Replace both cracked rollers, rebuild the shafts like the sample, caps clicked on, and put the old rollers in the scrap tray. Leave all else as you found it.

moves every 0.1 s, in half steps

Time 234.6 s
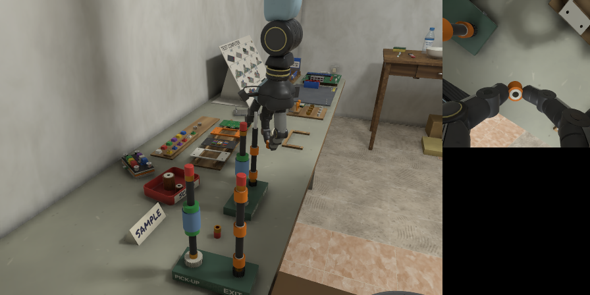C525 R537594460498600506473493596015t500479675i530607671m500517678r470608669e542412449

R497396494i500496502r500492505
R491398486i500495503r500492505
R486400475i500495503r500491504
R480406463
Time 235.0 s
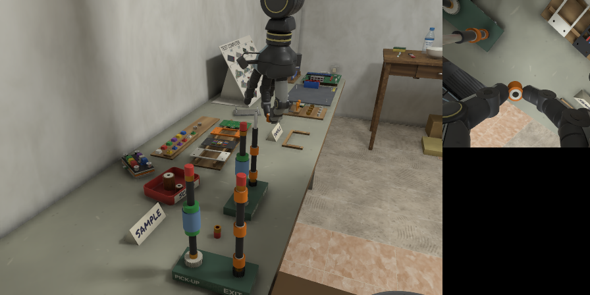C525 R535574457498600506473494596015t500479675i530601674m500517678r470598675e551392441

R472414451
R465422441i500499500r500498501
R462428435
R462436433e527454426
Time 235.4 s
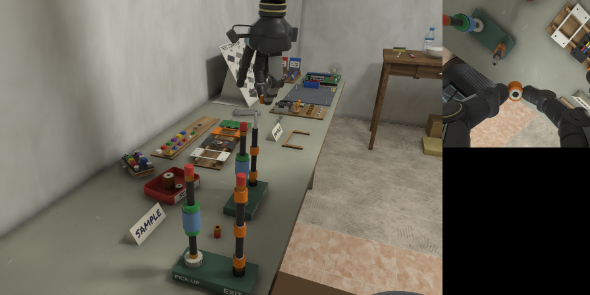C525 R528558445498600506473494596015t500479675i530599675m500517678r470595676e558379425

R468448444i500497501
R475464456
R484490473
R490510485i500498501
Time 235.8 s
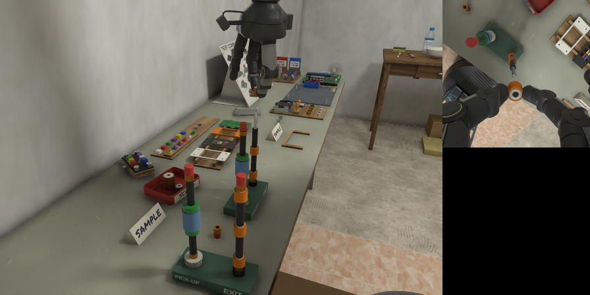C525 R523552437498600506473493596015t500479675i530596676m500517678r470594676e561374415

R497514494
hold
hold
hold
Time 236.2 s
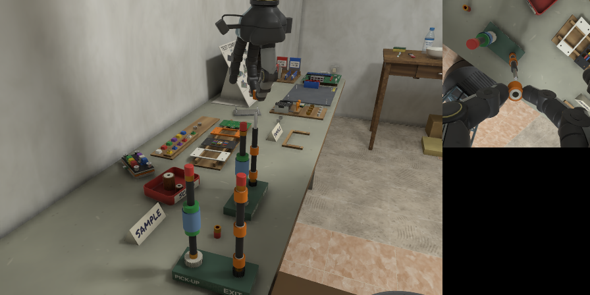C525 R523554436498600506473494596015t500479675i530595676m500517678r470594676e560375415

hold
R499518501
R500534503
R500540503
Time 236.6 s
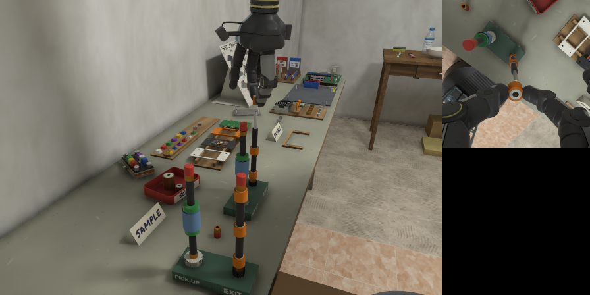C525 R523558437498600506473494596015t500479675i530595676m500517678r470594676e557378416

R497532503
R500522500
R500518500
R501520501
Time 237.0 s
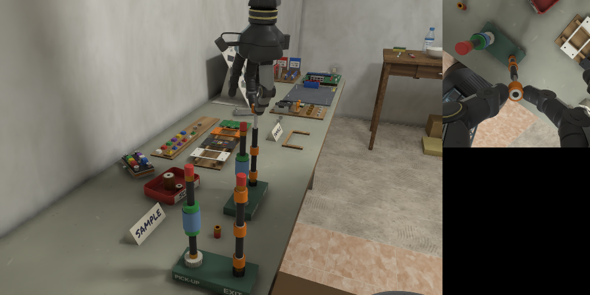C525 R523563437498600506473494596015t500479675i530595676m500517678r470594676e553382417

R501526501
R501538499
R501546499
R500540500
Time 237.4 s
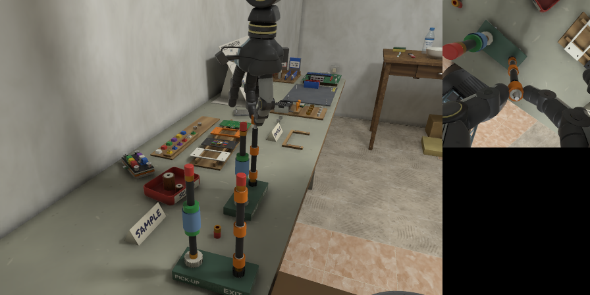C525 R523571437499600506473494596015t500479675i530595676m500517678r470594676e549388419

R500526500
hold
R501504499
hold
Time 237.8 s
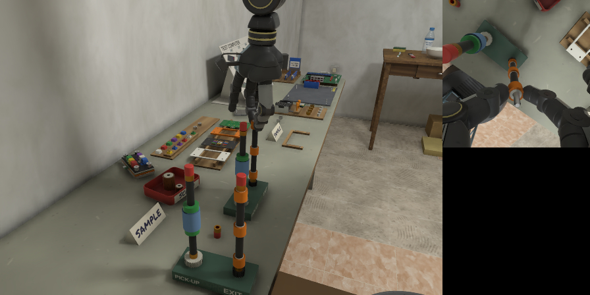C525 R523573437498600506473494596015t500479675i530595676m500517678r470594676e547390420

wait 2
Rt500504499m500492498
Rt500499500m500499500
Rm500501500
Rt500499500
Rt500499500m500501500
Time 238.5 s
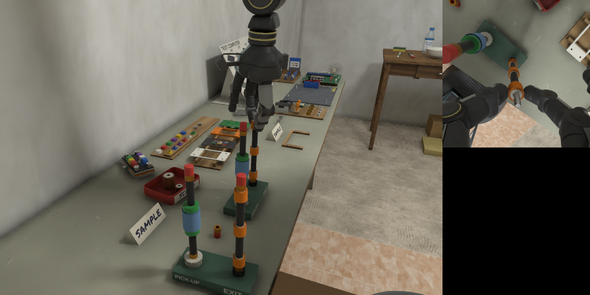C525 R523573437498600506473494596018t500478675i530595676m500519678r470594676e547390420

R500500500t500499500
Rt500495500i500502499m500505500r500502499
Rt500493500i500515492m500508499r500515492
Rt500495500i500519489r500520489
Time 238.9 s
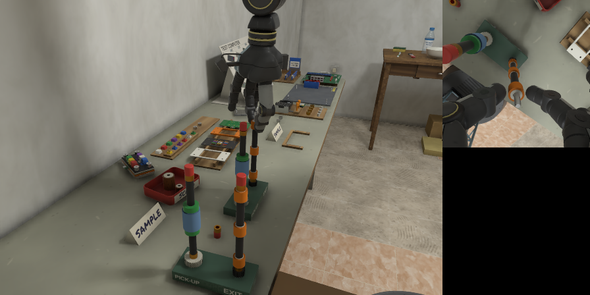C525 R523573437498600506473494596029t500473675i530603673m500525678r470602672e547390420

Ri500519488m500504500r500517490
Ri500516489r500514490
Ri500512491r500512491
Rm500499500
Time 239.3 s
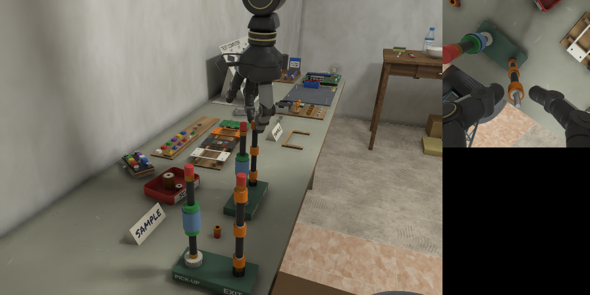C525 R523573437498600506473494596033t500472675i530622659m500527678r470621660e547390420

Ri500503497r500506496
Ri500501499
Ri500501499
Ri500504496
R500496500t500501500i500503497m500499500r500501499
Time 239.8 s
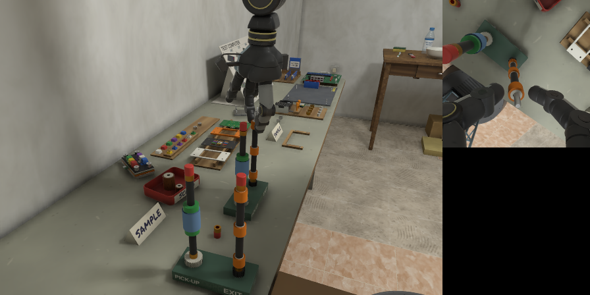C525 R523573437498600506473494596032t500472675i530622659m500527678r470624658e547390420

R500484500t500499500
R500466500t500503500i500501499m500495499r500500499
R501444501t500500501i500503497m500499500r500501499
R500432497r500502498
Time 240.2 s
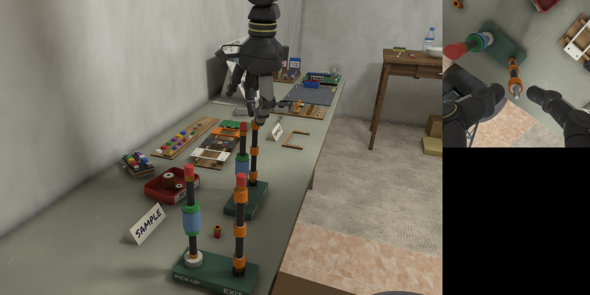C525 R523567437498600506473494596028t500473676i530621660m500524678r470621660e550385418

R494438486500498500500t500503499i500503498m500495499r500503498
R485452469500496500500t500502500i500504497m500499501r500503497
R470472442500494500500t500503499i500503497m500498499
R458484420499492499500t500506499i500499501m500493498r500498502
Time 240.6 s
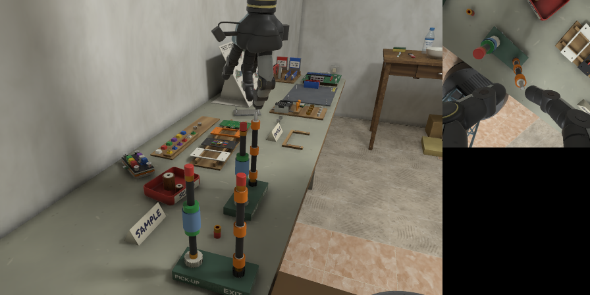C525 R520556431497600506471494596025t500474676i530624658m500522678r470623658e557378411

R451492404500490497500t500501500i500501499m500501500r500501499
R449492403501488499500i500503497
R448498402500488500500i500503497
R449510403499488501500r500504496
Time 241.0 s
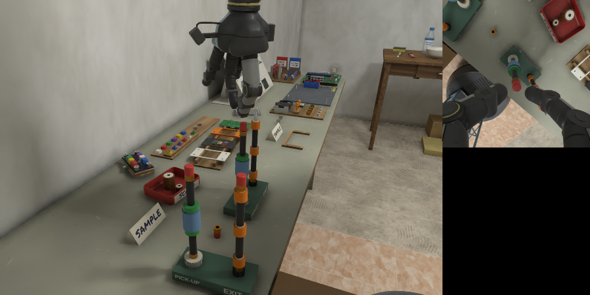C525 R510555412498600506464494593023t500476675i530622659m500522678r470621660e555379396

R454534410500488500500i500503497
R459558421500488500500
R471584441i500504496
R480598463
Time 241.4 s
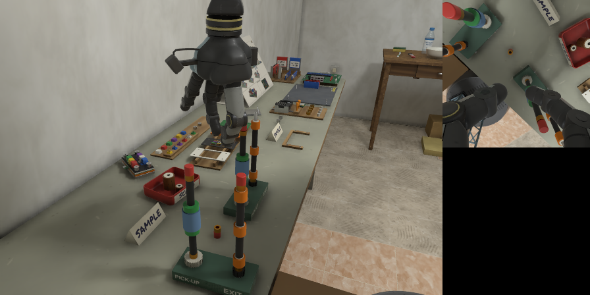C525 R501566395498600506457494590024t500476675i530622659m500523678r470622660e547389385

R490608485
R496610496
R501612501
R501610501
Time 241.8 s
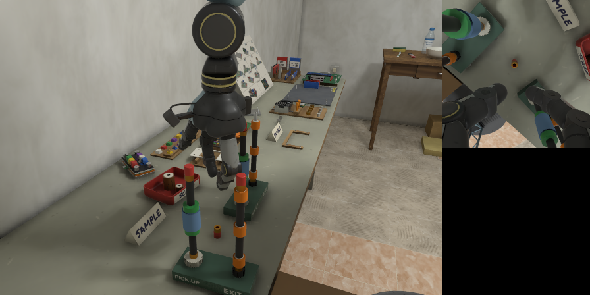C525 R500588393498600506457494590024t500476675i530622659m500523678r470622660e535408383

R501606501
R501596501
R501574501
R501548501
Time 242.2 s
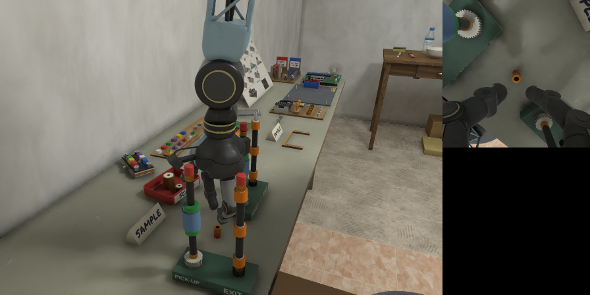C525 R500607393498600506457494590024t500476675i530622659m500523678r470622660e528425383

R500522500
hold
hold
hold
R500510503
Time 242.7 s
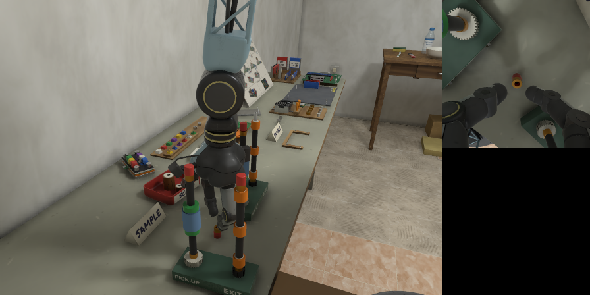C525 R500610393498600506457494590024t500476675i530622659m500523678r470622660e527428384

R500522503
R500532503
R499530501
R501524501
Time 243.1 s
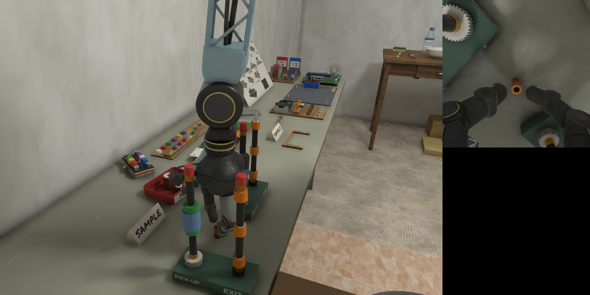C525 R500616394498600506457494590024t500476675i530622659m500523678r470622660e525433384

R501518501
R500510500
hold
hold
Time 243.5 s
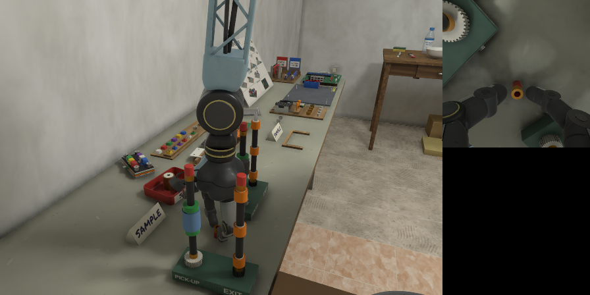C525 R500618394498600506457494590024t500476675i530622659m500523678r470622660e525435384

hold
R499498501t500502500i500503497m500497500r500503497
R497496503t500504500m500496500
R497496503m500496500
Rt500504500m500496500
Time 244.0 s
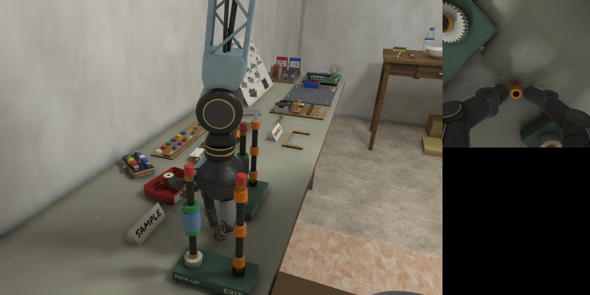C525 R500618394498600506457494590018t500478675i530621660m500520678r470621660e525435384

Rt500504500m500496500
Rt500504500m500496500
Rt500504500m500496500
R500498500t500501500i500503497m500498499r500503497
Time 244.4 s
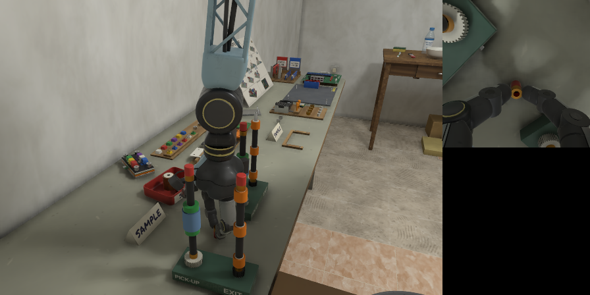C525 R500618394498600506457494590012t500482676i530621660m500517678r470621660e525435384

R501494499t500504499i500501499m500492497r500501499
R504484499t500507497i500497503m500487494r500497503
R504460499t500508496i500494505m500486494r500494505
R501434499t500509496i500492506m500486495r500492506
